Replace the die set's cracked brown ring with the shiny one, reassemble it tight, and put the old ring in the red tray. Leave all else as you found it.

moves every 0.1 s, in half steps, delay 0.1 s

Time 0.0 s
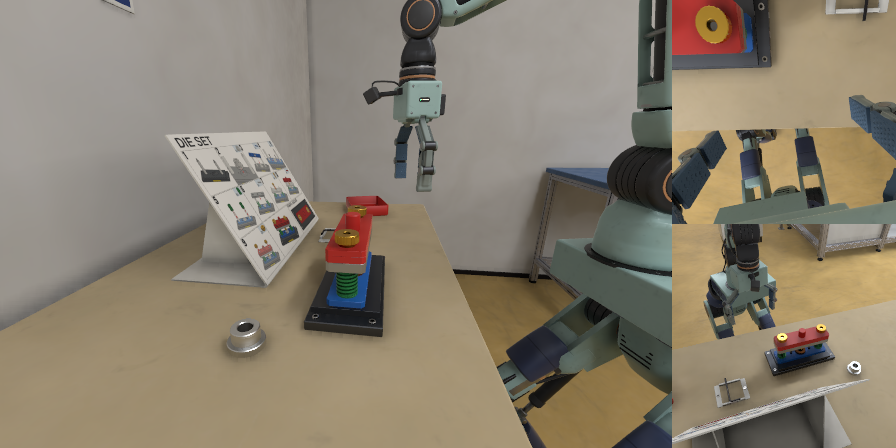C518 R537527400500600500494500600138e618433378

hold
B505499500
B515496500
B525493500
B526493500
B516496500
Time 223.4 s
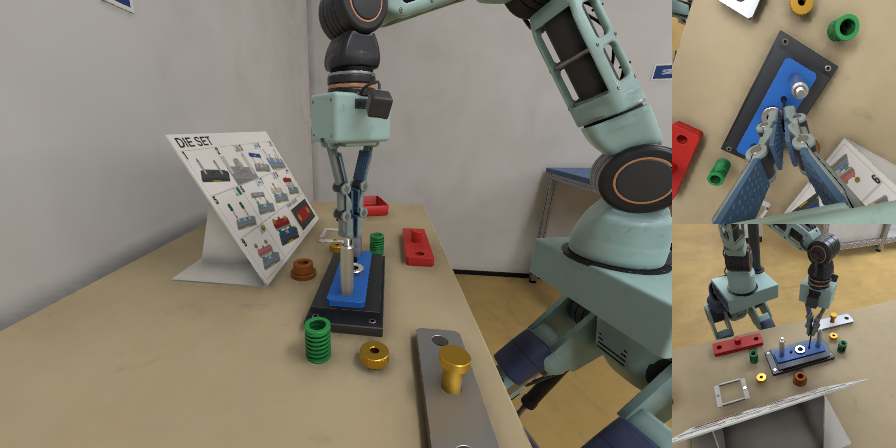C518 R505536360500600500412500453004e583444394

R500504500500620500500
R500504500500618498500
R500504500498620500500
R500504500498620500500
R500504500500620500500
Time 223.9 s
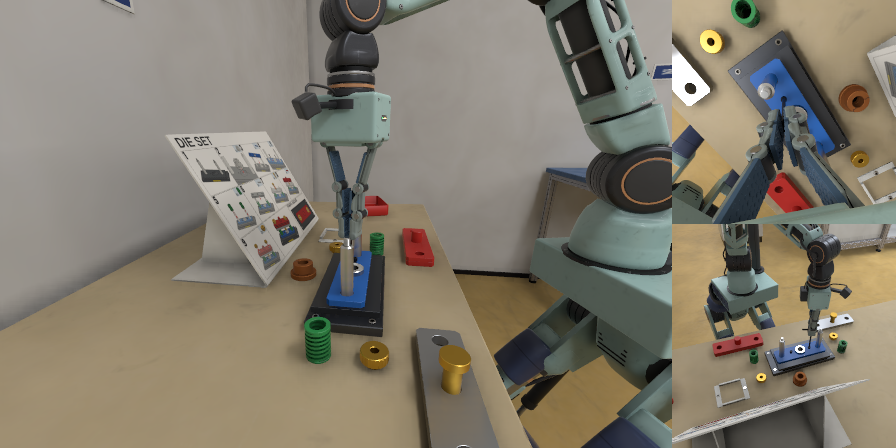C518 R505536360500600500418500558004e585441387

R500504498500618498500
R500504500500618498500e501498488
R500504500500616500500
R500504500498620500500
R500504500498618500500
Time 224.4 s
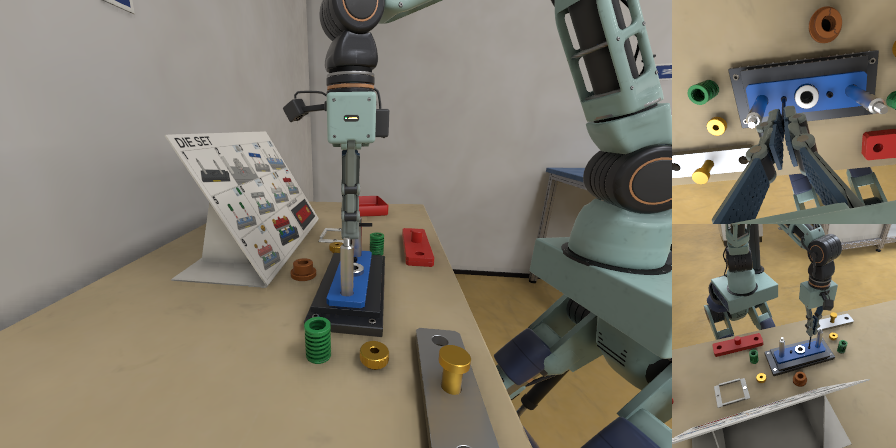C518 R505536360500600500514500599004e586440382

R500506500500618500500
R500506500500620500500
R500506500500618500500
R500506500500618500500
R500506500500618500500
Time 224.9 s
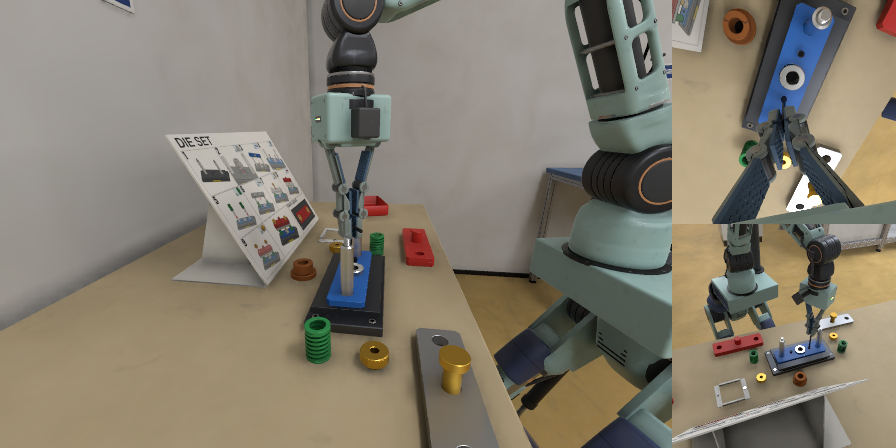C518 R505536360500600500595500532004e587439377

R502506500500620500500
R502506500500618500500e502500492
R500506500500610500500
R500506500498570500500
R500504500
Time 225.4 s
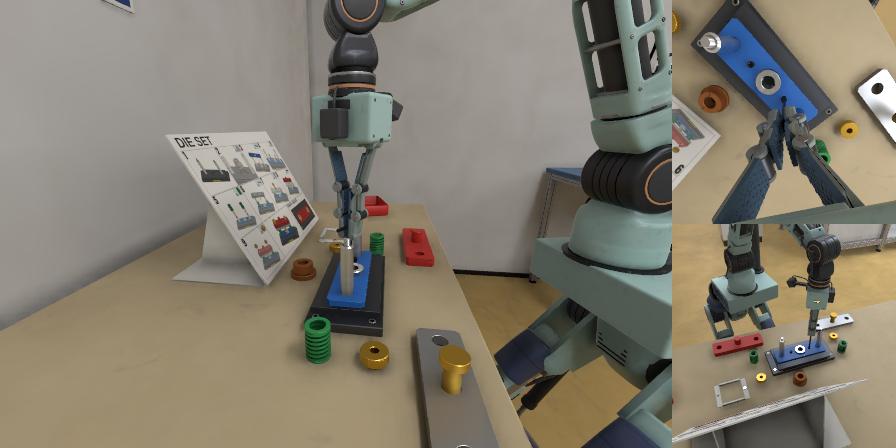C518 R505536360499600500576500435004e588439374

R500498500500506500500
R500490500500494498500
R500490500500452500500
R500496500500408500500
R500500500500388500500
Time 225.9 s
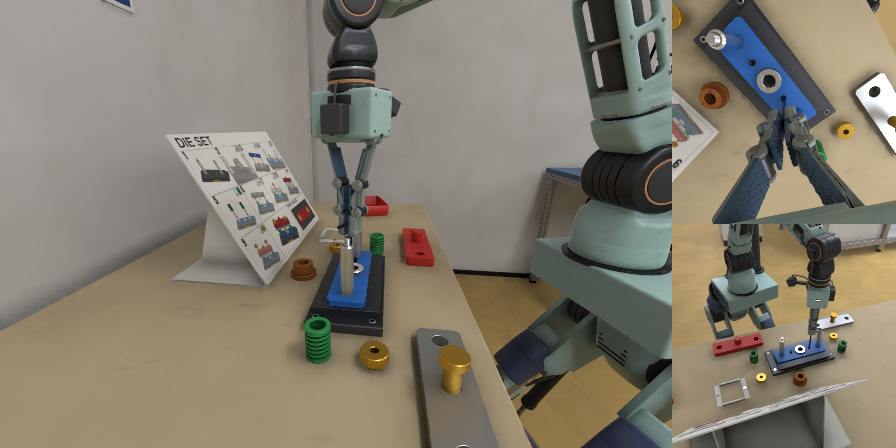C518 R505534360500600500587500452004e588439374

R500500500500384500500
R500500500500384500500
R500500500500384500500
R500500500500382500500
R500500500500384500500
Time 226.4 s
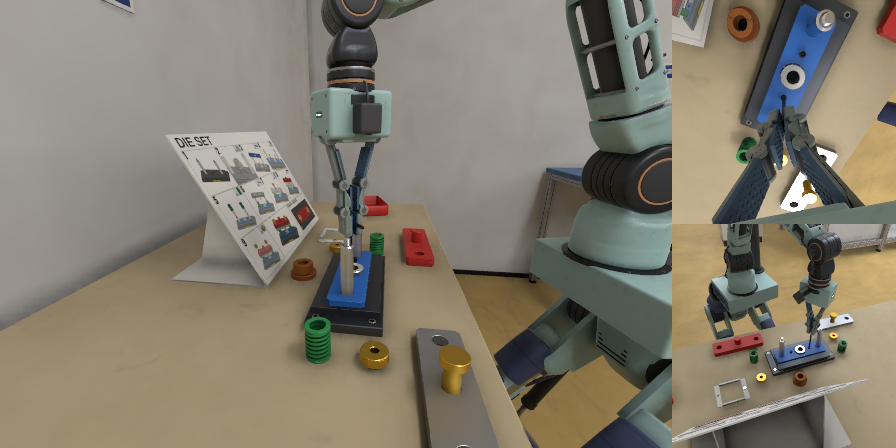C518 R505534360500600500583500555004e588439377

R500500500500384500500e493504521
R500500500500384500500
R500500502500384500500
R500500500500384500500
R500500500502384500500
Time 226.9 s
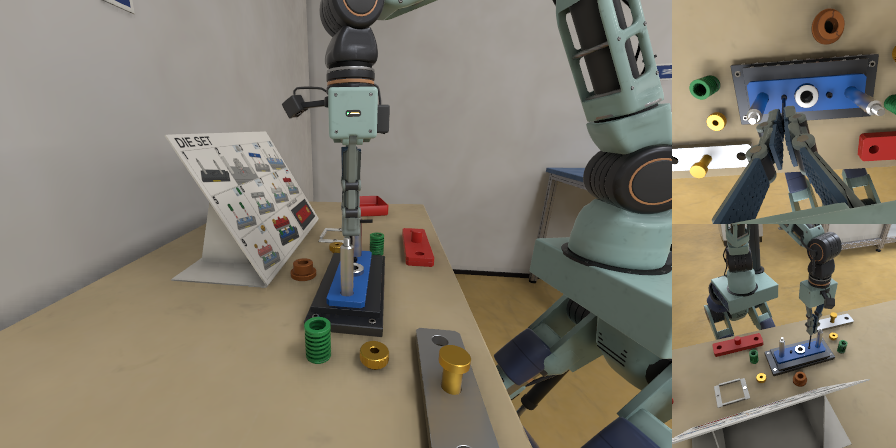C518 R505534360500600500488500599004e586440382

R500500500500384500500
R500500500500384500500
R500500500500384500500e494504525
R500500498500382500500
R500500500500382500500
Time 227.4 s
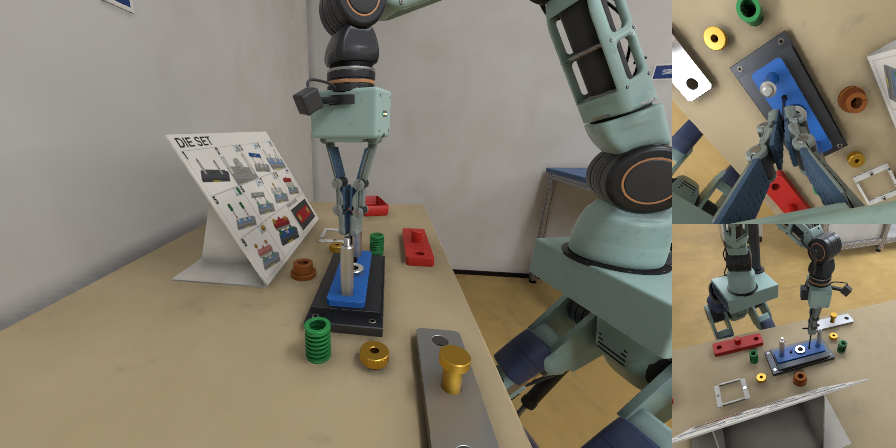C518 R505534360500600500406500534004e585441387

R500500500500384502500
R500500500500384502500
R500500500500386500500
R500500500500384500500
R500500500500384500500e488516536
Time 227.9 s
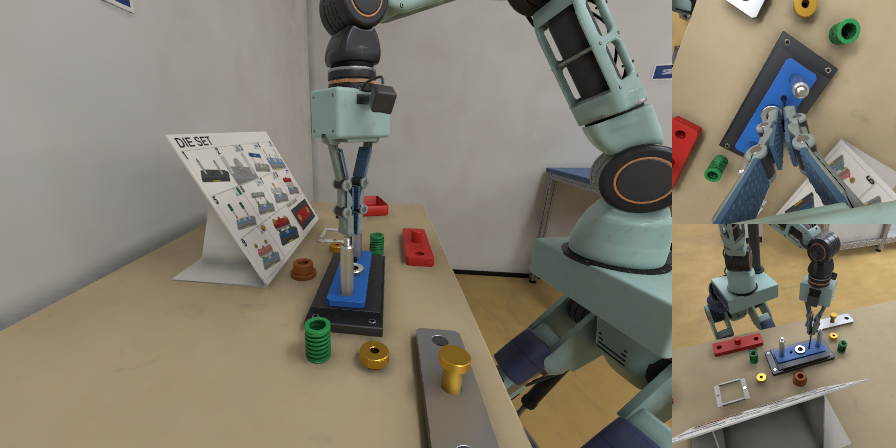C518 R505534360500600500427500432004e584443393

R500500500500390500500
R500502502500434500500
R500504500500476500500
R500508498
R500510500
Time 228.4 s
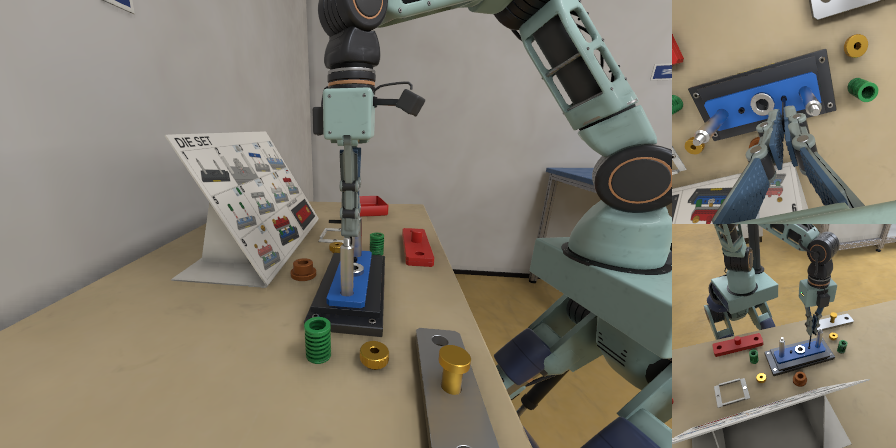C518 R505535360500600500482500402004e581446400

R500508500
hold
hold
R500504500500550500500
R500504500500598500500
R500504498500616500500
